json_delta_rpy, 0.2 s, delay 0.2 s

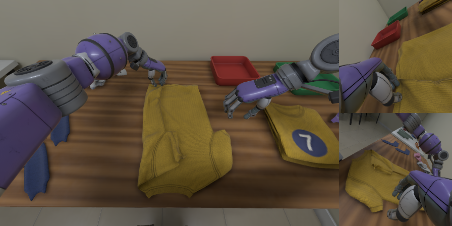R 436 -218 110, 0 2 -100, 13 99 2, 34, tips 15 23 125, 21 71 126, 4 71 125, -13 71 122. L 691 53 25, 1 0 -100, -41 91 -1, 16, tips 15 -31 124, 21 -62 125, 4 -62 125, -12 -63 121. Base. Head 0 52. Camera 185 0 436, 62 0 -78, 0 -100 0

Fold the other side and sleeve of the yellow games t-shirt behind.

{"right": {"position": {"x": 5.3, "y": -6.4, "z": 3.9}, "rotation": {"roll": -0.3, "pitch": 0.0, "yaw": -0.5}}, "left": {"position": {"x": -3.8, "y": -7.7, "z": 9.5}, "grip": 0.17}}
